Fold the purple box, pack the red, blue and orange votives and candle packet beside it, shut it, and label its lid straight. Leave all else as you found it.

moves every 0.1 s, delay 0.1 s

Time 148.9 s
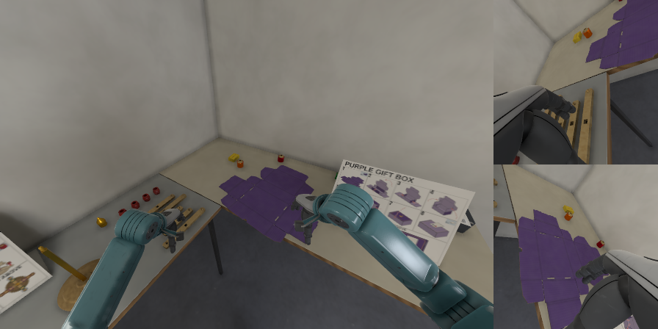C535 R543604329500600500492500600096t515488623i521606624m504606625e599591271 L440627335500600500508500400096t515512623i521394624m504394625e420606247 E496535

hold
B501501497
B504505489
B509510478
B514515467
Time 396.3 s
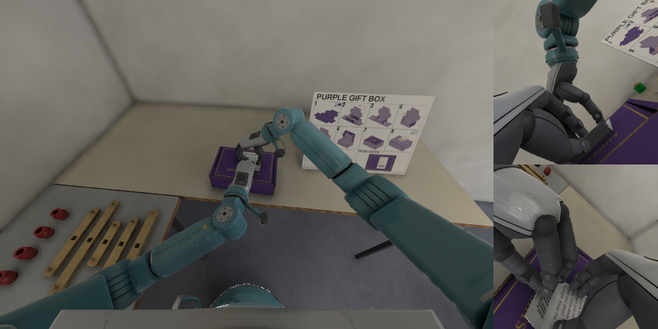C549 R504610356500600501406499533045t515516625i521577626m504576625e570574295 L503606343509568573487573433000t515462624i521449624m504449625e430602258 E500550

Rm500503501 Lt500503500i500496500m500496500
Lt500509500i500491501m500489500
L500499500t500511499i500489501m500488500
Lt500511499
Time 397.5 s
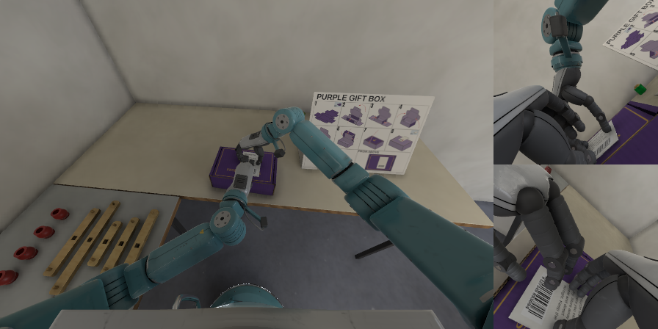C549 R504609356500600501406499533045t515517624i521577625m504577625e570574295 L501604338510568573487573433026t516475624i521435625m504434625e428603256 E500550

L482489490
L470486495
L461484500
Ri499500500 L456483503e459485498
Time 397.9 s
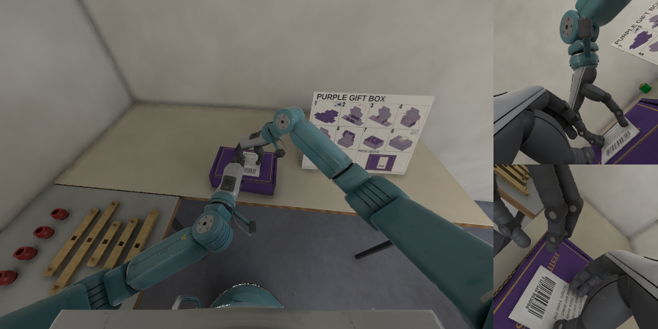C549 R504609356499600501406499533045t515517624i521577626m504577625e570574295 L492599335509568573487573433023t516473624i521435625m504434625e421602254 E500550

Rt499500500 L458484503e460483499
L473489503
hold
hold
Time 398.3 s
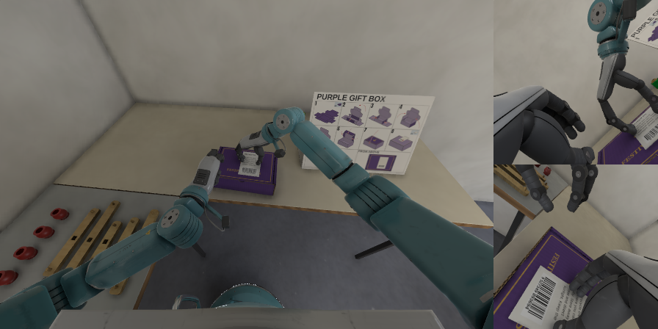C549 R504609355499600501406499533046t515516624i521576626m505577625e571575295 L479594335510568573487573433023t516473624i521435625m504434625e406596253 E500550

Rt500501500i500501500
L500501501
hold
Ri500502499m499503501
L500502502
Ri500501500m499503502
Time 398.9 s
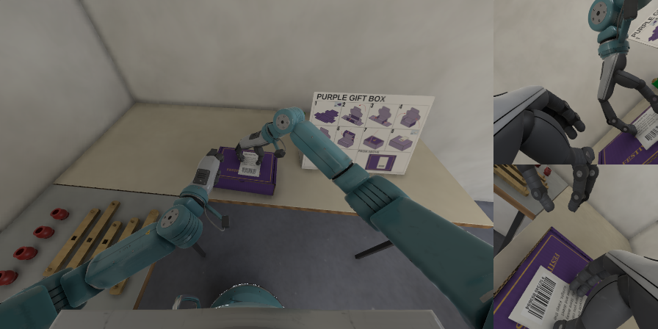C549 R504609355499600501406499533047t515516624i521578625m504578625e571575295 L479594335509568573487573433023t516473624i521435625m504434625e406596253 E500550

Ri500499501 L500502502
hold
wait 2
R502502500 L495498502
R502493498 L491496502
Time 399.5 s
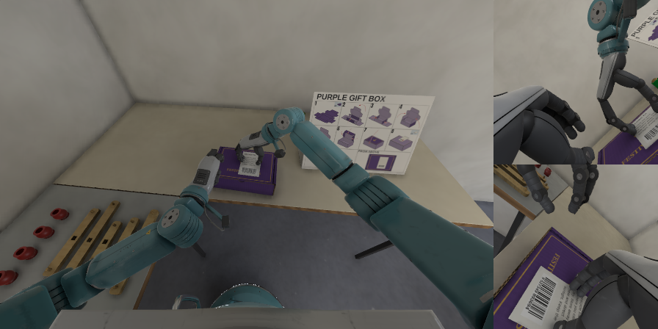C549 R504609355499600502405499533047t514516624i521578626m504578625e571574295 L478594336509568573487573433023t516473624i521435625m504434625e406596252 E500550

R499489488 L489495501
R496489477m500499499 L490495500
R496497476m500497498 L491495500
R497502482 L491496500
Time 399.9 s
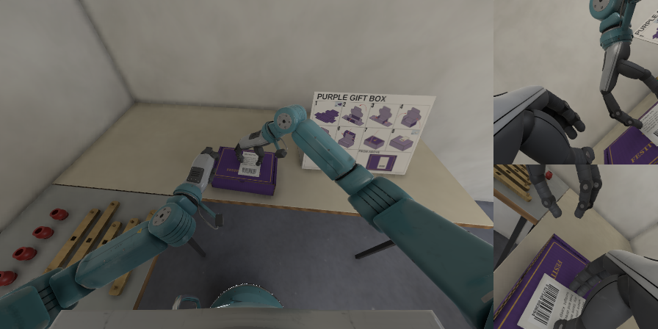C549 R503606350500600501406500533047t515517624i521577626m504580627e573575293 L475592336509568573487573433023t516473624i521435625m504434625e403594252 E500550

R499508491t500499500 L490496501
R499511496 L491496501
R499512499 L491496501
R500509499 L492496500
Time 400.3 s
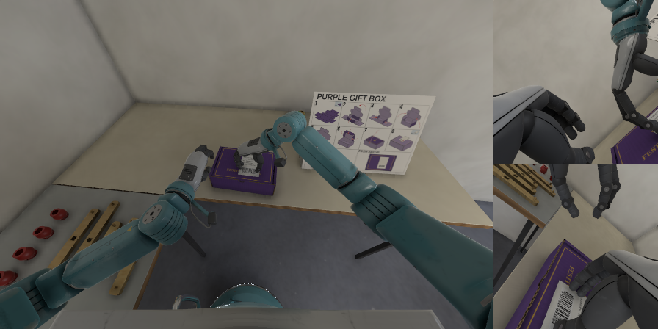C549 R502609345500600501406500533046t515516624i521577626m504577625e574579290 L470590336509568573487573433023t516473624i521435625m504434625e398591251 E500550

R502495499 L495498500
R506483498
R517475496
R531477493 L500500500
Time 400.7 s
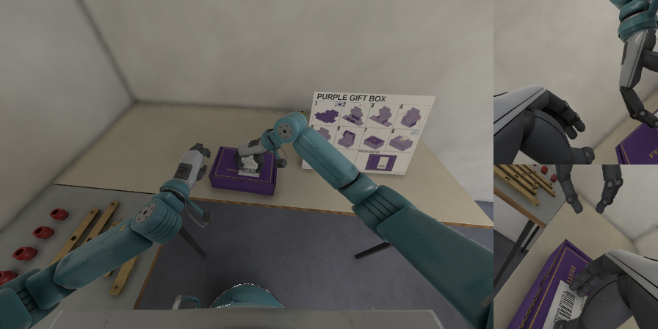C550 R504605344500600501406500533046t515516624i521577626m504577625e577577291 L469589336509568573487573433023t516473624i521435625m504434625e397591251 E500550

R540481490
R543484489 L500500500
R544484489
R544484490
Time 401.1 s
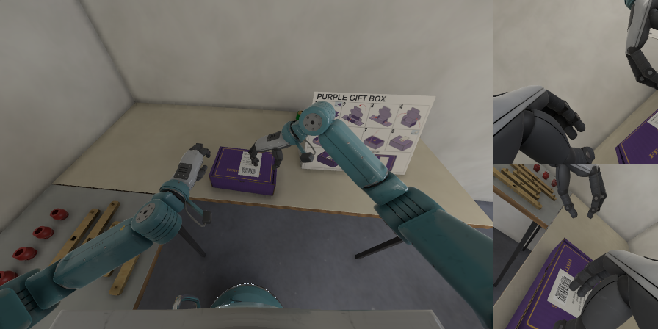C550 R521597340500600501406500533046t515516624i521577626m504577625e591576286 L468589336509568573487573433023t516473624i521435625m504434625e397591251 E500550

R544484489
R541485490
R526490494
R510497498
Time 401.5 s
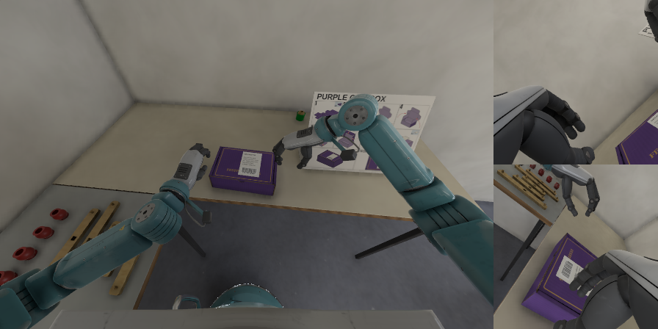C549 R538590336500600501406499533046t515516624i521577626m504577625e603573281 L468589336509568573487573433023t516473624i521435625m504434625e397591251 E500550

hold
hold
hold
hold
hold
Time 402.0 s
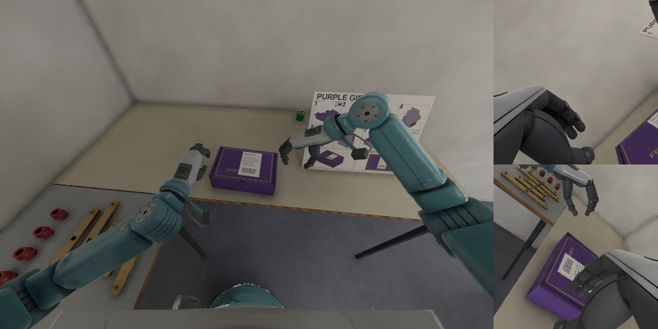C549 R539590336500600500406500533046t515516624i521577626m504577625e603573281 L468589336509568573487573433023t516473624i521435625m504434625e397591251 E500550

L500499499
hold
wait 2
R506496492t500495500i500506500m500505500 L488497501t500506501i500493500m500493500e488490500
R512492483t500489500i500511500m500511500 L477493502t500512501i500487500m500487500
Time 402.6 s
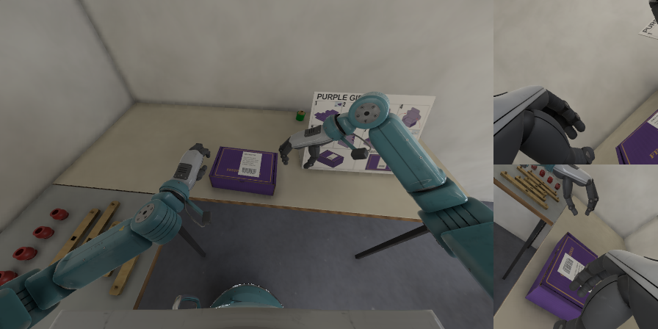C550 R539590336500600500406500533046t515516624i521577626m504578625e604573280 L468589336509568572487573433023t516473624i521435625m504434625e395589251 E500550

R515490479t500487500i500513500m500513500 L472490502t500517500i500483500m500483500
R515490479 L472490502t500519500i500482500m500482500
R515491480 L472490503t500515500i500486500m500486500
R514491481 L474490502m500492500
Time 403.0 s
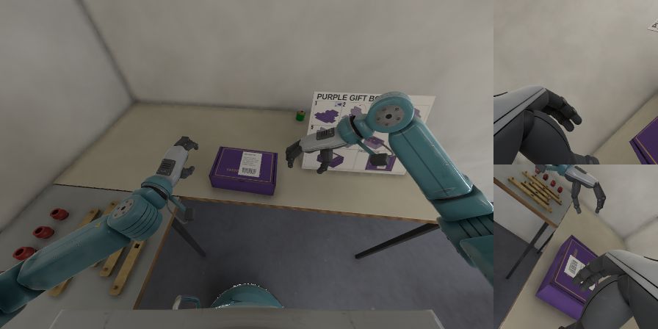C549 R545586328500600501406500533070t514504624i521590626m504590625e609571275 L458585336510568572487573433056t515488624i521418625m504417625e387582249 E500550

R509494488 L484494501
R503498495
hold
hold
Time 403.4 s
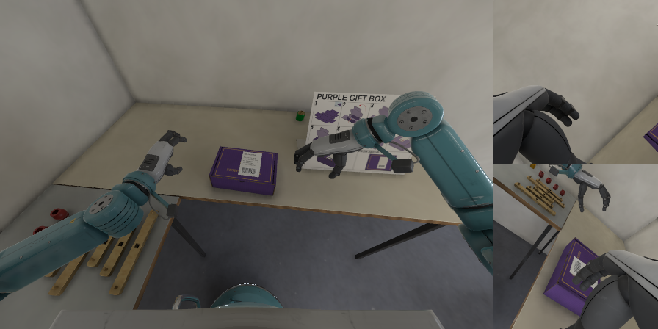C549 R548584323500600501406500533073t515503624i521591626m504591625e614570271 L451583337510568572487573433073t515498625i522410625m504410625e381576246 E500550

hold
hold
hold
hold
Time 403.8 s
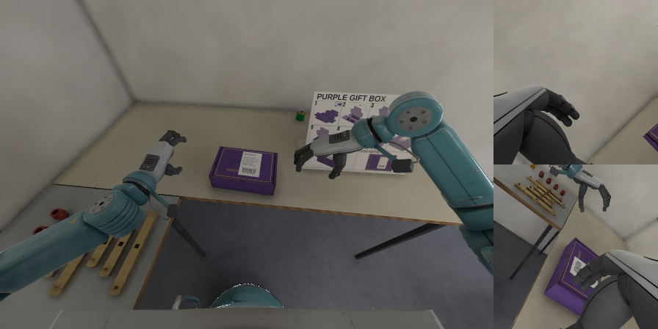C549 R548584323500600500406500533073t515503624i521591626m504591625e614570271 L451583337509568573487573433073t515498625i522409625m504410625e381576246 E500550

hold
hold
hold
hold
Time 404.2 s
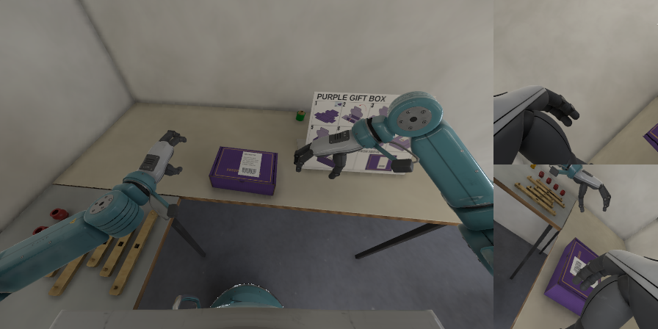C549 R548584323500600500406500533073t515503624i521591626m504591625e614570271 L451583337509568573487573433073t515498625i522409625m504410625e381576246 E500550

done
